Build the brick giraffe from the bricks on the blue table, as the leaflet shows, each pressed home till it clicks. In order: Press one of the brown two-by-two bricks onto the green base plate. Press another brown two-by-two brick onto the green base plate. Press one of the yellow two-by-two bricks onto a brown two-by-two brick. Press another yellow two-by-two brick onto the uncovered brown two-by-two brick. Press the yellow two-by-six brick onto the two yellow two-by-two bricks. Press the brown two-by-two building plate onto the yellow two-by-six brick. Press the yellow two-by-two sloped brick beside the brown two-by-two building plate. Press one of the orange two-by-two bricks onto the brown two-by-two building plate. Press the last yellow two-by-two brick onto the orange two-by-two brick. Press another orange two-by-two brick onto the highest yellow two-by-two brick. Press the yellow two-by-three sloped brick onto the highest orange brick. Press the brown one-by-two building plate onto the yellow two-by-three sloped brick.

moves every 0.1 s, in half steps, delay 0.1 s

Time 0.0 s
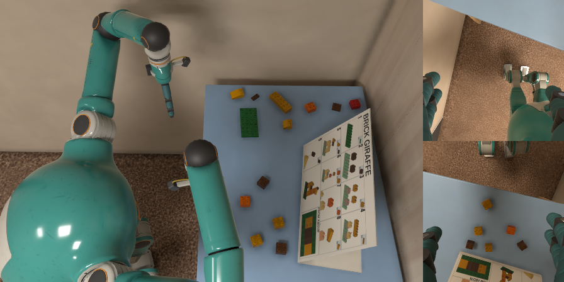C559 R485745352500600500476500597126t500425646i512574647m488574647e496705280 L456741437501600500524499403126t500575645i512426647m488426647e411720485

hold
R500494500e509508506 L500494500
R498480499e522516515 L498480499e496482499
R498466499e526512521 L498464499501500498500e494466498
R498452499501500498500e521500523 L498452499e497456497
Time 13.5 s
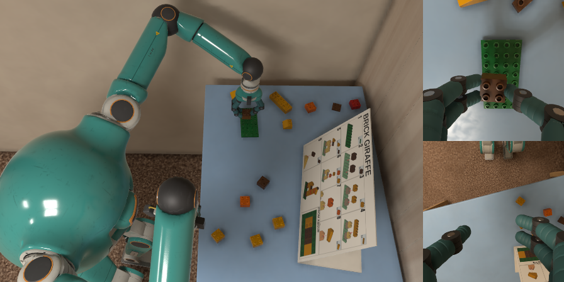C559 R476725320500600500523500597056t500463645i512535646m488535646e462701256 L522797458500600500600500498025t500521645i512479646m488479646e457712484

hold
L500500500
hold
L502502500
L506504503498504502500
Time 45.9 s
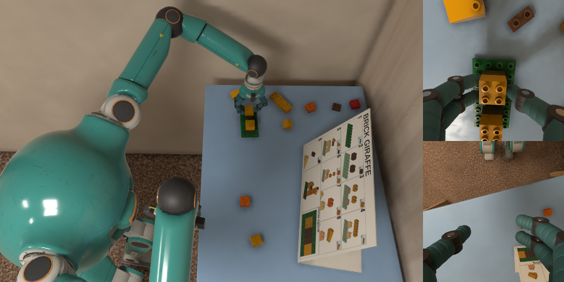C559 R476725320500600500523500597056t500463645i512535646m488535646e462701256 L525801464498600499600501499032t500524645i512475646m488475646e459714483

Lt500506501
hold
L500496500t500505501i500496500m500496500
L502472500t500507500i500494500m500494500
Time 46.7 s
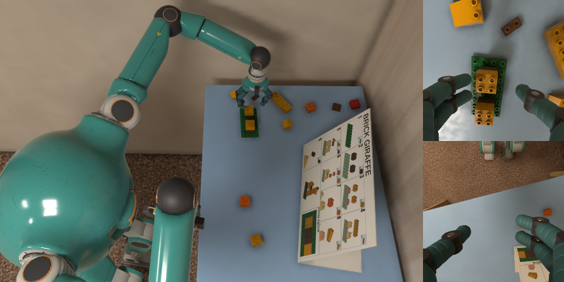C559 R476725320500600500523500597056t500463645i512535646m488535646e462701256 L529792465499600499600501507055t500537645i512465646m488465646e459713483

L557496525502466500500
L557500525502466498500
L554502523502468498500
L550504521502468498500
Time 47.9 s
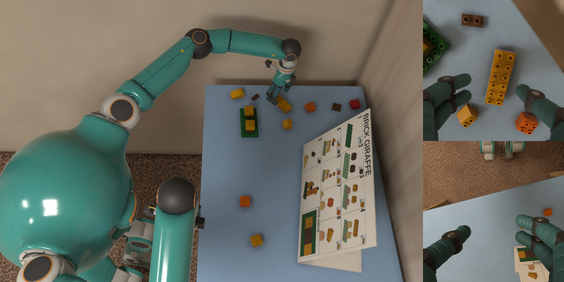C559 R476725320500600500523500597056t500463645i512535646m488535646e462701256 L554796476500600500572500569055t500537645i512464646m488464646e480725472

hold
L504506504500508500500
L511512505500516500500
L510516503500520500500
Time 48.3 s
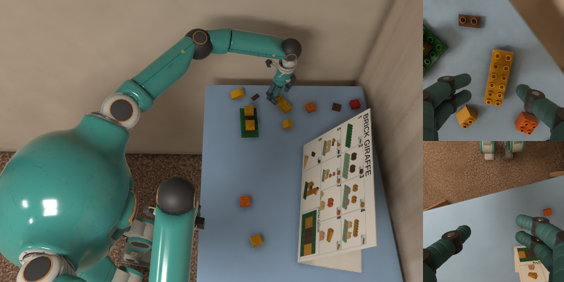C559 R476725320500600500523500597056t500463645i512535646m488535646e462701256 L554797477500600500575500567056t500537645i512464646m488464646e480725471

L508520503500518500500
L506530503500510500500
L502540502500504500500
L500536500
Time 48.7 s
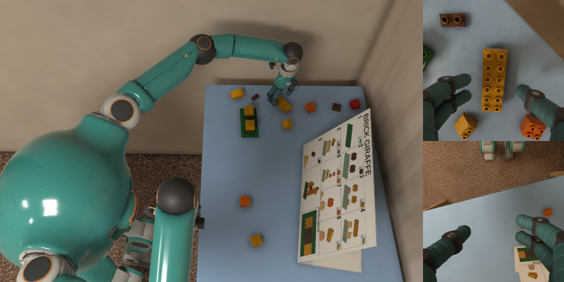C559 R476725320500600500523500597056t500463645i512535646m488535646e462701256 L556802477500600500581500559056t500537645i512464646m488464646e483728469

L500526498
L500512500
hold
hold
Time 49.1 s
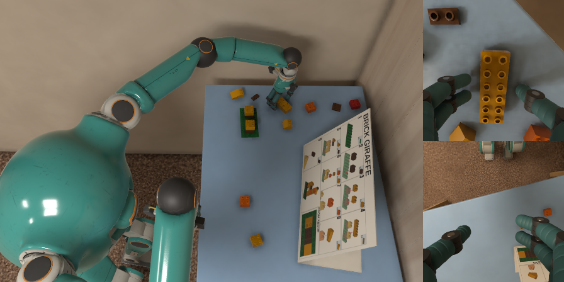C559 R476725320500600500523500597056t500463645i512535646m488535646e462701256 L556807477500600500581500558056t500537645i512464646m488464646e484731468

Lt500496500i500504500m500504500
Lt500495500m500505500
L500502500t500495500i500505500m500505500
Lt500495500i500504500m500505500
Lt500495500i500504500m500505500
Lt500495500i500504500m500505500
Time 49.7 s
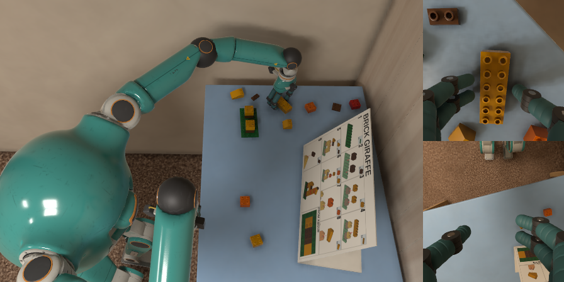C559 R476725320500600500523500597056t500463645i512535646m488535646e462701256 L556807477500600500581500558045t500532645i512469646m488469647e484731468

Lt500495500i500504500m500505500
Lt500495500i500504500m500505500
Lt500495500i500504500m500505500
Lt500495500i500504500m500505500
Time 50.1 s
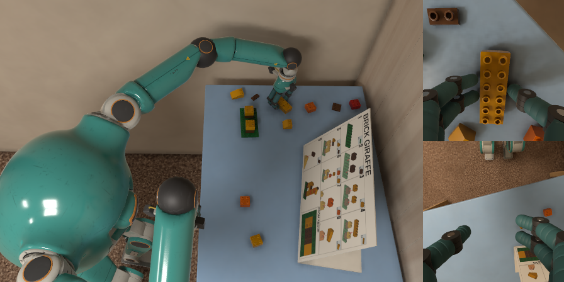C559 R476725320500600500523500597056t500463645i512535646m488535646e462701256 L556807477500600500581500558034t500525645i512474646m488475647e484731468

Lt500498500i500504500m500501500
Lt500501500i500504500
Lt500494498m500505498
Lt500482493i500511496m500514495
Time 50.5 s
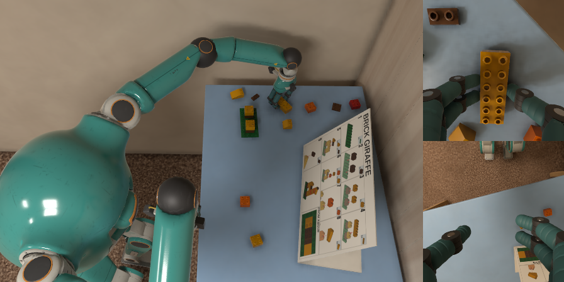C559 R476725320500600500523500597056t500463645i512535646m488535646e462701256 L556807477500600500581500558030t500524646i512477646m488477647e484731468

Lt500471487i500519493m500522492
Lt500469485i500523491m500525491
hold
Lm500525490
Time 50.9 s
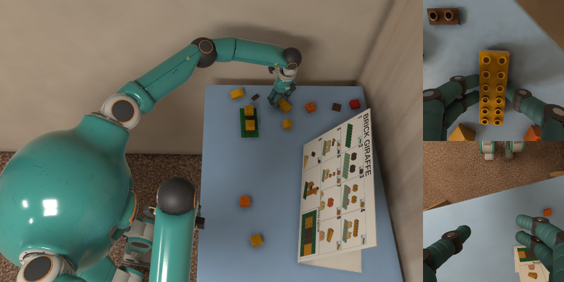C559 R476725320500600500523500597056t500463645i512535646m488535646e462701256 L556807477500600500581500558025t500520645i512478646m488478646e484731468

hold
hold
hold
hold
L500498500
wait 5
L498476500
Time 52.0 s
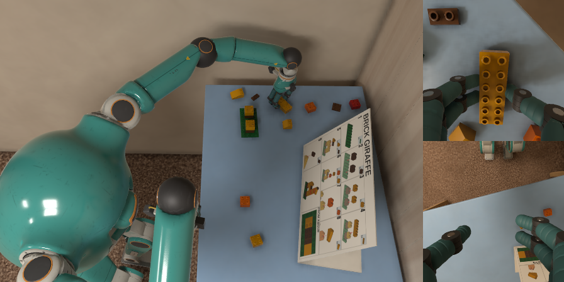C559 R476725320500600500523500597056t500463645i512535646m488535646e462701256 L556807477500600500581500558025t500520645i512478646m488478646e484731468

L493452495500502500500
L476440482500514500500
L459440470500526500500
L444448459500530500500
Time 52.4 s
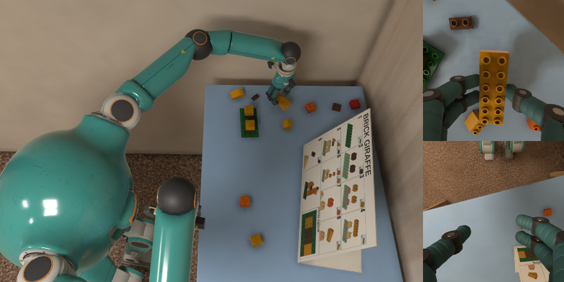C559 R476725320500600500523500597056t500463645i512535646m488535646e462701256 L552797474500600500585500552025t500520645i512478646m488478646e480726472

L435460450498532500500
L431472446498532502500
L429480447498532502500
L433486448498532502500
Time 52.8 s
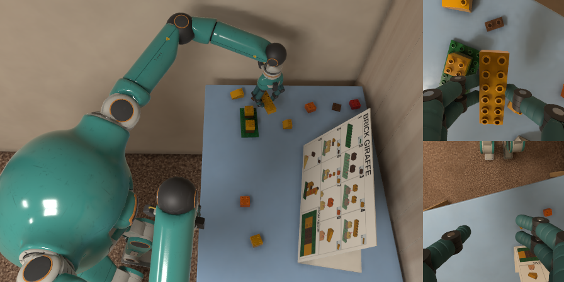C559 R476725320500600500523500597056t500463645i512535646m488535646e462701256 L538788464501600501595499530025t500520645i512478646m488478646e468717479

L441492455498532502500
L454504464498534502500
L467512475498530502500
L483510488498518500500
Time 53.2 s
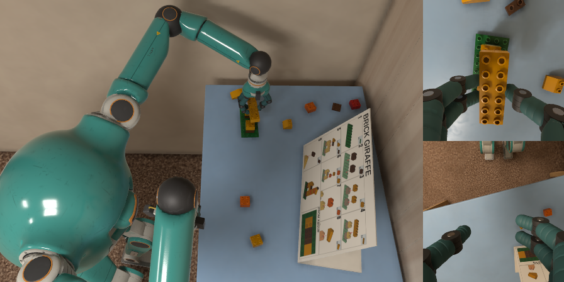C559 R476725320500600500523500597056t500463645i512535646m488535646e462701256 L527788455500600500600500506025t500520645i512478646m488478646e460712483

hold
hold
L500500500500500502500
hold
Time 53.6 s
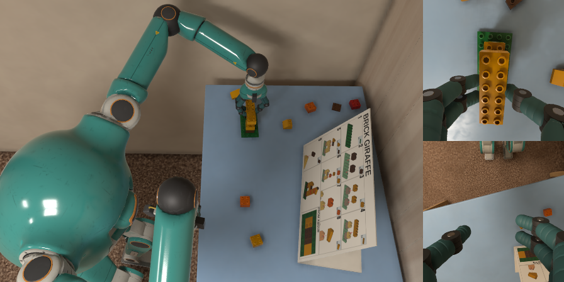C559 R476725320500600500523500597056t500463645i512535646m488535646e462701256 L525789454500600500600500501025t500520645i512478646m488478646e458712483

L502500500
L502502502
L501512508500500502500t500472486i500524490
L501522514500502504500
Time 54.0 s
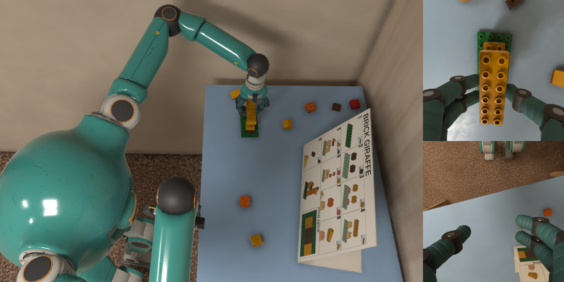C559 R476725320500600500523500597056t500463645i512535646m488535646e462701256 L525789454500600500600500501025t500520645i512478646m488478646e459712483

L501522510
L500516504
L500508500500500500500
hold
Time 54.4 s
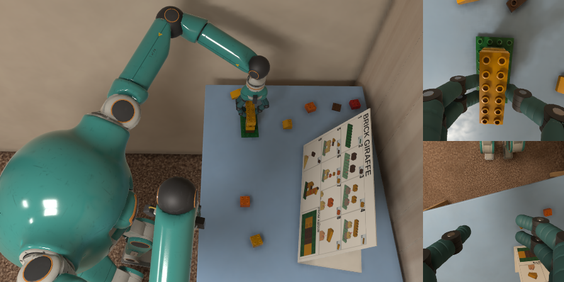C559 R476725320500600500523500597056t500463645i512535646m488535646e462701256 L526793456498600500600502500025t500521645i512478646m488478646e460713483

hold
L500500500
hold
L498504500
L498506500
L498504500500498500500
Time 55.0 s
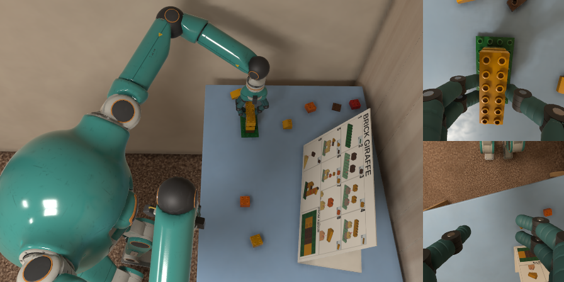C559 R476725320500600500523500597056t500463645i512535646m488535646e462701256 L525794456498600500600502500025t500521645i512478646m488478646e460713483

hold
L500500500
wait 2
L500504500
L500510500
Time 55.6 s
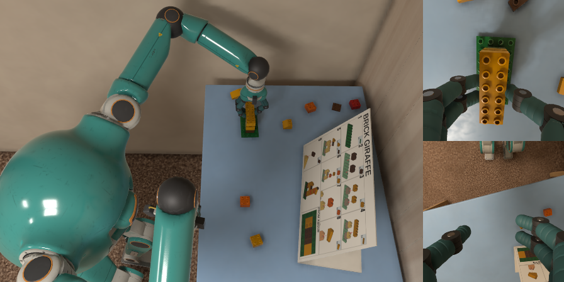C559 R476725320500600500523500597056t500463645i512535646m488535646e462701256 L525794456498600500600502501025t500521645i512478646m488478646e460713483

L500516500
L500520500
L500528500
L500532500t500471486i500522492
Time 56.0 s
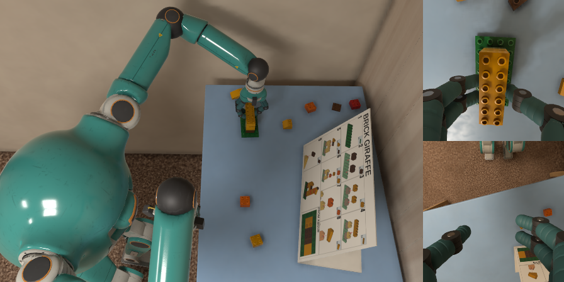C559 R475725320500600500523500597056t500463645i512535646m488535646e462701256 L525796456499600500600501501025t500520644i512478646m488478646e461714483

L500530500
hold
hold
L498516500
L498504500
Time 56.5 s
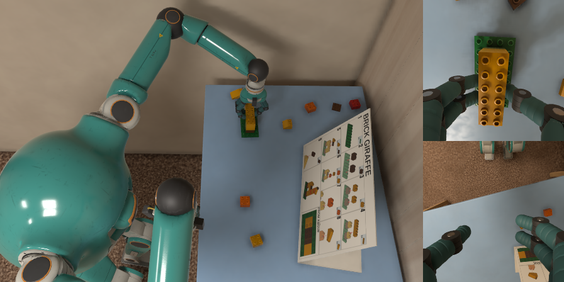C559 R475725320500600500523500597056t500463645i512535646m488535646e462701256 L525796456498600500600502501025t500520644i512478646m488478646e461714483

L500504500
hold
hold
hold
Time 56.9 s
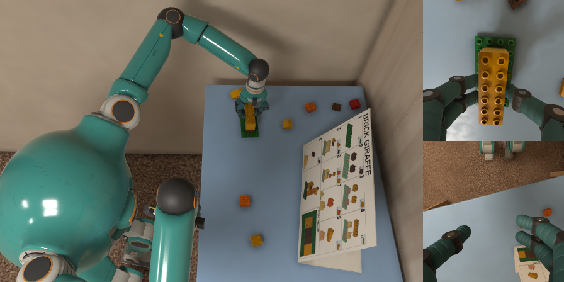C559 R476725320500600500523500597056t500463645i512535646m488535646e462701256 L525796456498600500600502501025t500520644i512478646m488478646e461714483

Lt500476490i500518494m500520494
Lt500486496i500511498m500515497
Lt500506505i500490505m500491505
Lt500536506i500467505m500468505
Lt500545503i500458502m500459502
Lt500542497i500465497m500466498
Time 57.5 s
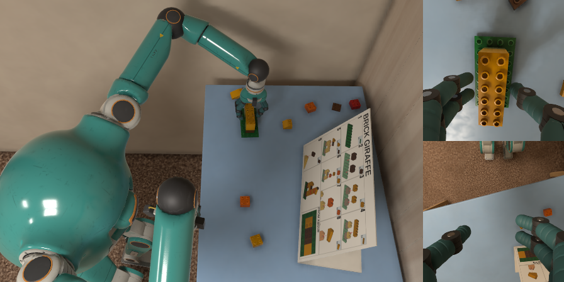C559 R476725320500600500523500597056t500463645i512535646m488535646e462701256 L525797456498600500600502501064t500540651i512458652m488459652e461714483

Lt500526494i500478495m500476495
Lt500513496i500487496m500485496
Lm500491497
L500500500
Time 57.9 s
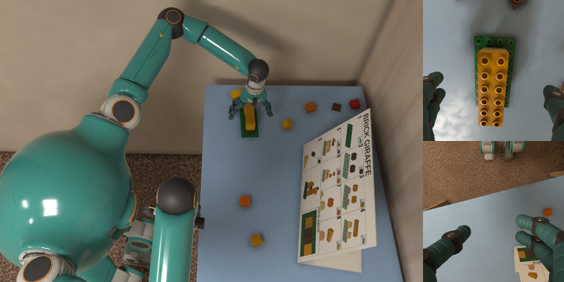C559 R476725320500600500523500597056t500463645i512535646m488535646e462701256 L525797456498600500600502501126t500574646i512428647m488428648e461714483

L500498500t500499500i500501500m500501500
L500480502t500490500i500510500m500510500
L502454504t500488500i500512500m500512500
L506452518500508500500t500490499i500511499m500510499
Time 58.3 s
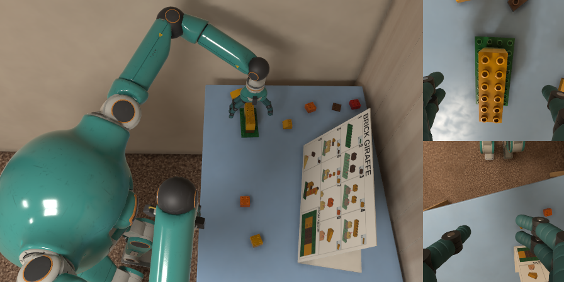C559 R476725320500600500523500597056t500463645i512535646m488535646e462701256 L526794456498600500600502501118t500568646i512433647m488433648e460714483

L513468535500520500500t500493499i500511499m500510499
L519486546500534500500t500494500i500511500m500511500
L521496550500546500500t500494500i500513500m500512500
L521502548500550500500t500494500i500513497m500512499
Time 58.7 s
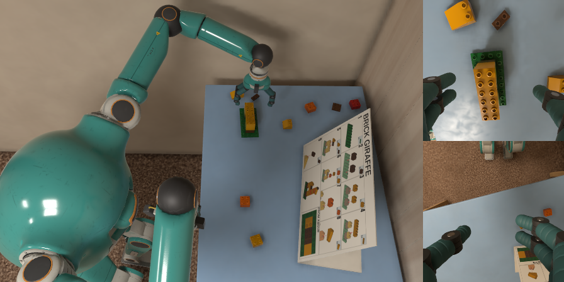C559 R476725320500600500523500597056t500463645i512535646m488535646e462701256 L529787464498600500598502482094t500558646i512447646m488446647e459712483

L518502542500552498500t500493500i500512493m500512495
L514506537500554498500t500492499i500514485m500512489
L511508533500554498500t500491499i500511487m500513485
L510514523500544498500t500491495i500504493m500506491
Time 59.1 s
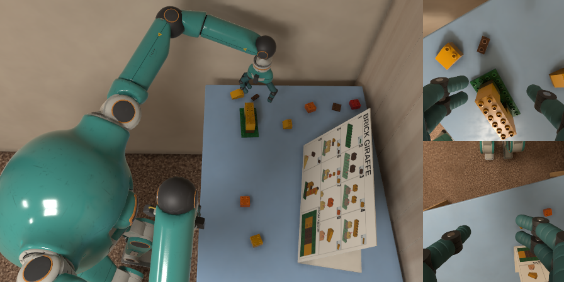C559 R476725320500600500523500597056t500463645i512535646m488535646e462701256 L532788473499600500584501445068t500549645i512466636m488463639e460713483

L507516515500534498500t500490491i500502497m500503494
L503514508500520500500t500490488m500502498
Lt500490492i500500499m500500499
Lt500491499i500506498m500506498
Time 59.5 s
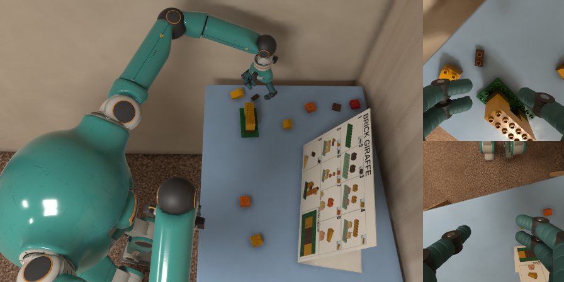C559 R476725320500600500523500597056t500463645i512535646m488535646e462701256 L533791476500600500570500428050t500536635i512469631m488469631e461715483

L500500500500500500500t500502502i500501500m500501500
Lt500500496i500499500
Lt500499497i500501500m500501500
Lt500499496i500498500m500499500 B504503496
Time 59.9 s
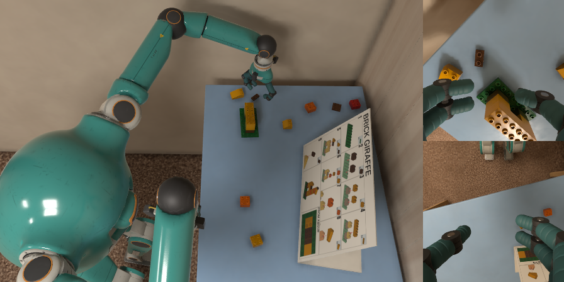C559 R476725320500600500523500597056t500463645i512535646m488535646e462701256 L533791476500600500570500428045t500533632i512471630m488471631e461715483

Lt500501499 B513509488
Lt500500498 B524516477
B534523468
B541528462
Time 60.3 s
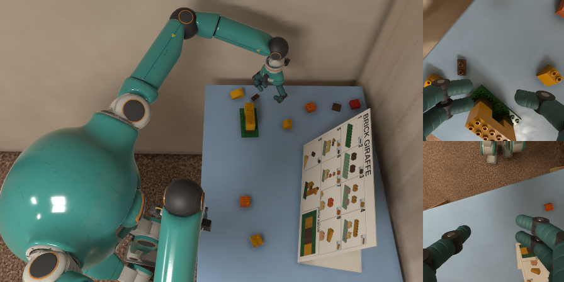C559 R481725319500600500528500596056t500463645i512535646m488535646e464701256 L546791472500600500566500425045t500532630i512469630m488470630e471715482

B544529459
B543528460
B539525464
B531520471
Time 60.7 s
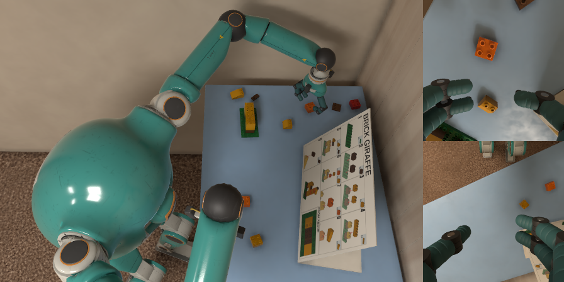C559 R498725316500600500539500592056t500463645i512535646m488535646e472701255 L581791459500600500557500418045t500532629i512469630m488470630e507715479

B520513481
B508506491
hold
hold
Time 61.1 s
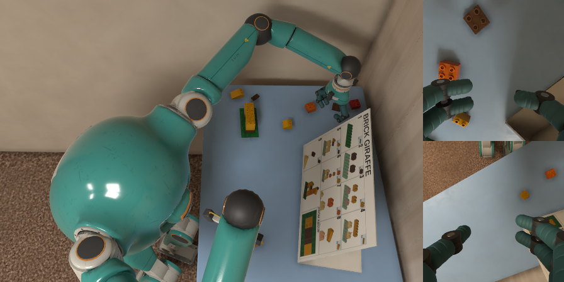C559 R505725314500600500544500590056t500463645i512535646m488535646e477701254 L595792453499600500552501415045t500532629i512469630m488470630e525715475

hold
hold
hold
hold
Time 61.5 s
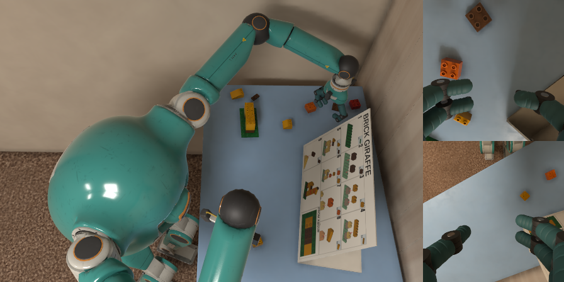C559 R504725314500600500544500590056t500463645i512535646m488535646e476701254 L594791453500600500553500415045t500532629i512469630m488470630e524715476

hold
L508502512500514500500
L517504526500530500500
L524504534501534502500
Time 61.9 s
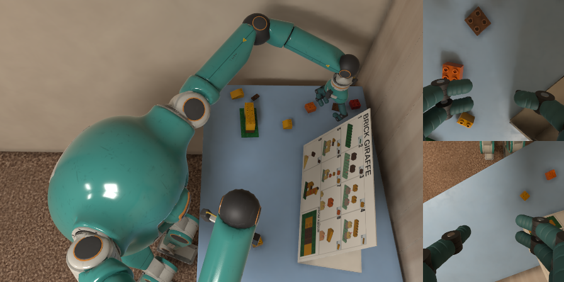C559 R504725314500600500544500590056t500463645i512535646m488535646e476701254 L595791455500600500546500411045t500532629i512469630m488470630e525715475

L528504541501534502500
L529508545502534499500
L529508545502534499500
L526510540502536499500
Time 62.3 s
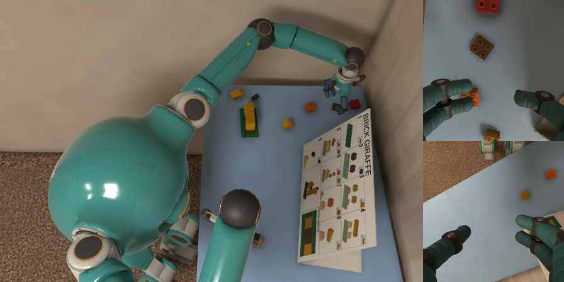C559 R504725314500600500544500590056t500463645i512535646m488535646e476701254 L601793464500600501522501402045t500532629i512469630m488470630e528718474

L521512533500536500500
L516518522500534500500
L511520513502532499500
L505512509502520499500
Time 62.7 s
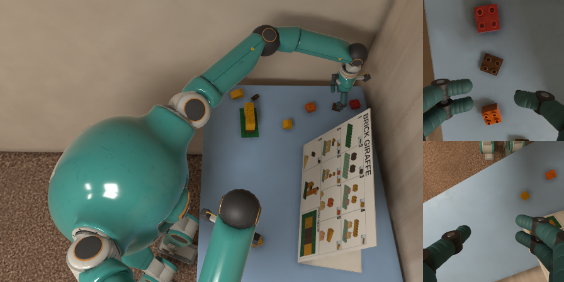C559 R504725314500600500544500590056t500463645i512535646m488535646e476701254 L605796470500600501496501400045t500532629i512469630m488470630e531722471

hold
L500500500
hold
L502502499500502500500
L508510499500512500500
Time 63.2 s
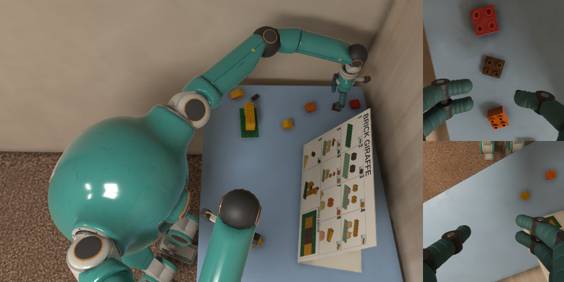C559 R504725314500600500544500590056t500463645i512535646m488535646e476701254 L605797471500600502490502401045t500532629i512469630m488470630e532723471

L515520499500522500500
L516530499500528500500
L515538499500528500500
L509544501500516500500
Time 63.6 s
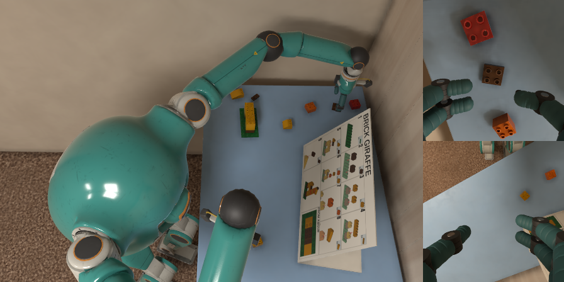C559 R504725314500600500544500590056t500463645i512535646m488535646e476701254 L608801471500600502475502403045t500532629i512469630m488470630e535727468

L503548501
L500540500
L500526500
L500514500
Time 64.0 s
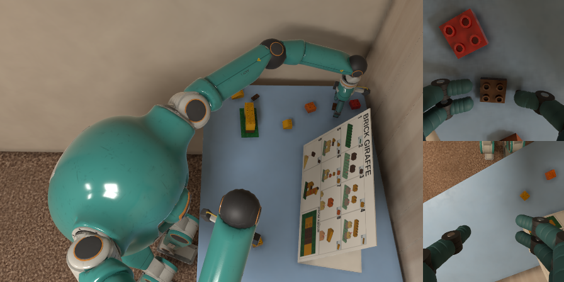C559 R504725314500600500544500590056t500463645i512535646m488535646e476701254 L609811471500600502469502405045t500532629i512469630m488470630e537732466

L500508500
hold
Lt500500501
hold
Lm500499500
Lt500495501i500504501m500504500
Lt500494500m500505500
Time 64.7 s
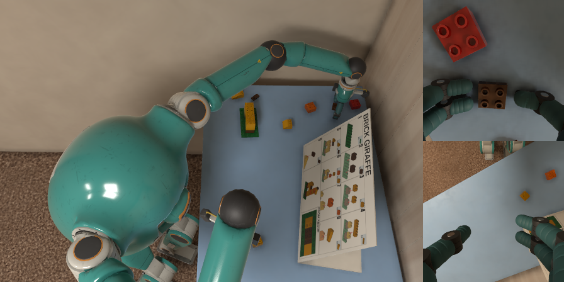C559 R504725314500600500544500590056t500463645i512535646m488535646e476701254 L609812471500600501469501405044t500531629i512469630m488470630e537733466

Li500505500
Lt500497500i500505500m500505500
L498504501i500505500m500505500
Lt500498501i500505500m500505500
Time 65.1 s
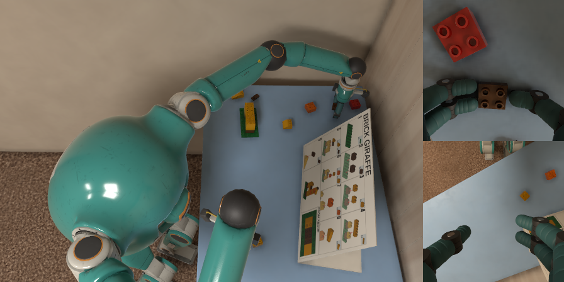C559 R504725314500600500544500590056t500463645i512535646m488535646e476701254 L609812471501600502469502405033t500526629i512475630m488476630e537733466

Lt500498501i500505500m500505500
Lt500497501i500505500m500505500
Lt500501500i500500501m500501500
Lt500494498i500504498m500505498
Lt500487494i500510495m500510495
Lt500482491i500514493m500514493
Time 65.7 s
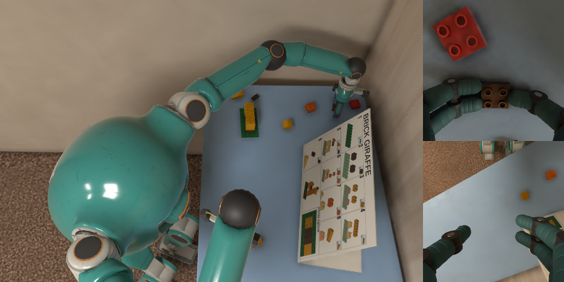C559 R504725314500600500544500590056t500463645i512535646m488535646e476701254 L609812471501600501469502405028t500525629i512479630m488480631e537733466

L501504502
Lt500481490i500515494m500516493
hold
L500504500
L500504500
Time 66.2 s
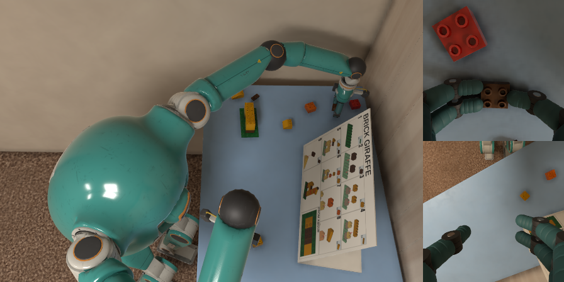C559 R504725314500600500544500590056t500463645i512535646m488535646e476701254 L609812471500600502469502405025t500523629i512481630m488481630e537733466

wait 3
L497476499
L492448496500498500500
L479434488500484500500
L463438476500470500500
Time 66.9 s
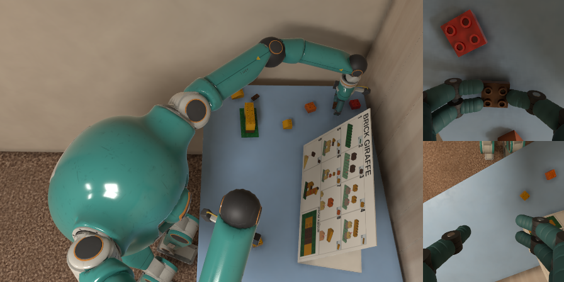C559 R504725314500600500544500590056t500463645i512535646m488535646e476701254 L608807471500600502469502405025t500523630i512481630m488481631e535729468

L450446470500464500500
L443458466498462501500
L437470462498462501500
L435476460498462501500
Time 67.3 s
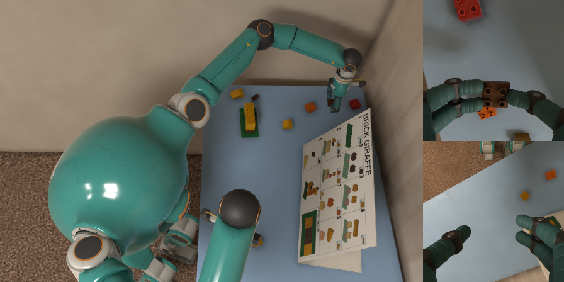C559 R504725314500600500544500590056t500463645i512535646m488535646e476701254 L598795464501600502494502400025t500523630i512481630m488481631e526718475

L434480458498462501500
L435484460498462501500
L442488464498462501500
L452494469498462501500t500481488
